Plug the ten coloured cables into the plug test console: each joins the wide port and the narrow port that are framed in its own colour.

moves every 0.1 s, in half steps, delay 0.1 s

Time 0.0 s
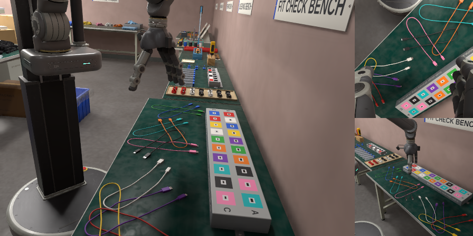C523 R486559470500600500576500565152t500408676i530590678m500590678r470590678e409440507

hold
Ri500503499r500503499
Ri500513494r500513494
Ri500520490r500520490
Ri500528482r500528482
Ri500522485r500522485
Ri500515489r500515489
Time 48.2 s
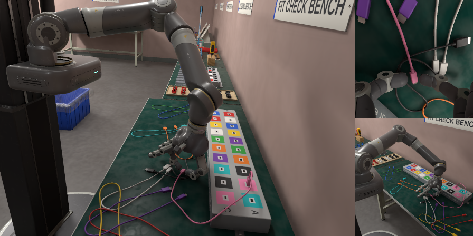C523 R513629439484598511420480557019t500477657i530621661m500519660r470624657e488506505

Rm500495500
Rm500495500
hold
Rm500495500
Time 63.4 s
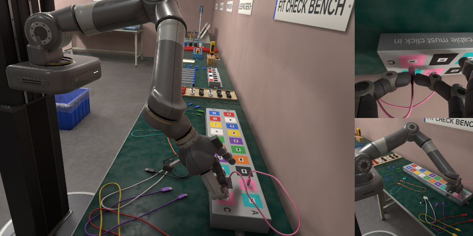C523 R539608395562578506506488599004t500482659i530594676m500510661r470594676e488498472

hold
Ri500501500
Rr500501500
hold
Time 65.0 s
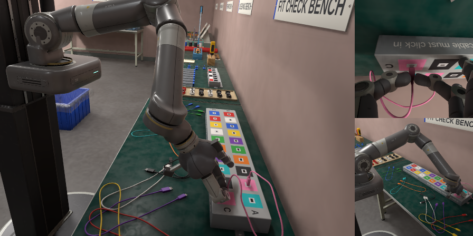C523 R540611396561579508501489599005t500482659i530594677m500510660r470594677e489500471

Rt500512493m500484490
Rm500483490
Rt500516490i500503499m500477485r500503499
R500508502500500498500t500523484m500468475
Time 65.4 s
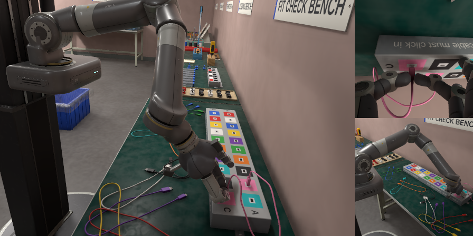C523 R540611396561579508501489599004t500482659i530594676m500510660r470594677e489500471

R500512502t500524483i500501499m500467473r500501499
R498516502504496498500i500499500r500499500
R500518502508494498500m500467474
R500520504508492500500i500499501r500499500
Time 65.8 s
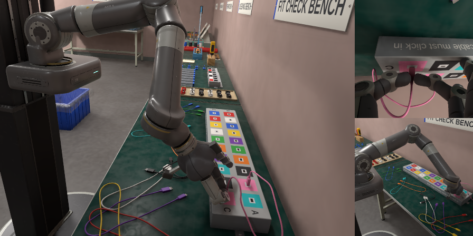C523 R540612395563577510499487599004t500483659i530596675m500510660r470596676e489501467

R500522506508494500500
R502524506506496502500
R502526506
hold
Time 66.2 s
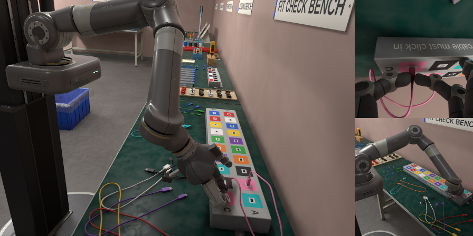C523 R540613395564576514497484599005t500483659i530595676m500511660r470595676e488501464

R500522506502498502500
R500514506
R500510506
R500508504
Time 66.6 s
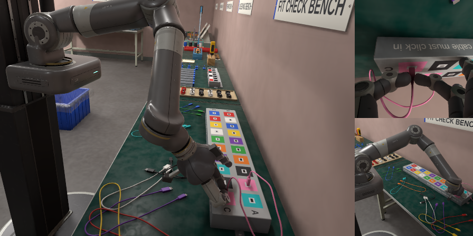C523 R540613395564576515496484599004t500483659i530595676m500511660r470595676e488501464

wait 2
R500506502t500515491m500477486
R500502502t500503499m500495498
R500500500t500499500m500501500
R498496498t500497500m500503500
R485480489t500496500m500504500e498492498
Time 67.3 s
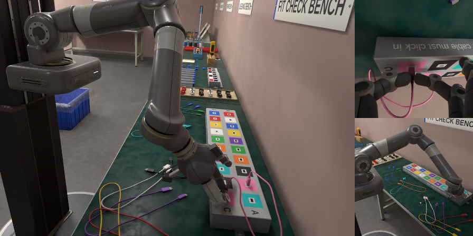C523 R540612395563576516496483599005t500482659i530595676m500510661r470595676e488501463

R469462476t500494500i500505497m500508500r500506498
R458448456t500494499i500517491m500510500r500515492
R452442434t500497499i500517490r500517491
R452438422502500504500i500516490r500516490
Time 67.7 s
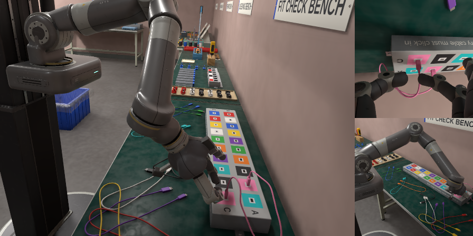C523 R532603388563576515496483599019t500476659i530606671m500519661r470603672e486496461

R450440429507498512500t500500499i500508493m500501499r500515490e477480451
R450454471516498531500i500509493r500512490
R453472519523498551500r500509493
R459492550521498559500i500507494
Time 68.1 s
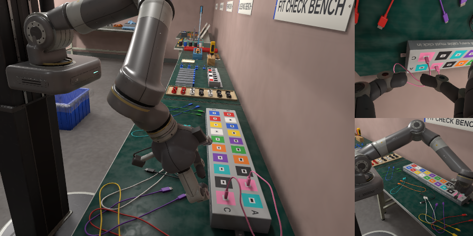C523 R521592378549584523499475597022t500476658i530614666m500521660r470621660e482491451

R461512566519498559500r500505496
R464526576517500559500i500505496
R466532582515500559500i500505496r500502498e524536535
R468536586513500559500i500506495e524544535
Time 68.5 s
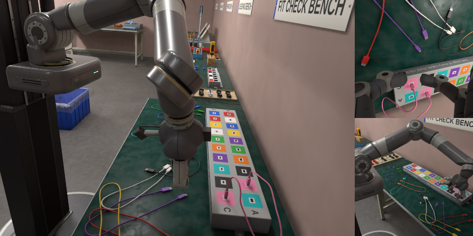C523 R511595392509593535513464592022t500476658i530617664m500521660r470625657e484492456

R471542588511498559500i500505496e522546531
R473546588511498557500i500505496e520552529
R473548588507498558500
R473552586505498558500
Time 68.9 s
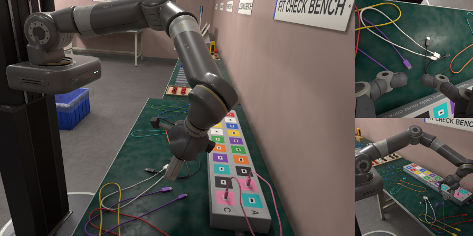C523 R503604411469585542529466589022t500476658i530623658m500521660r470625657e488502464

R474552585503496556500
R474552577501496554500
R478550567501496548500
R483546549502496532500
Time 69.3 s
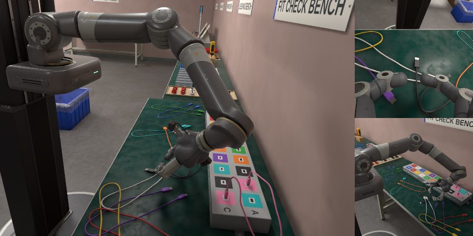C523 R496615429436564542538479590022t500476658i530625657m500521660r470625657e492516468

R488540531501498518500
R495522516
hold
R500500500
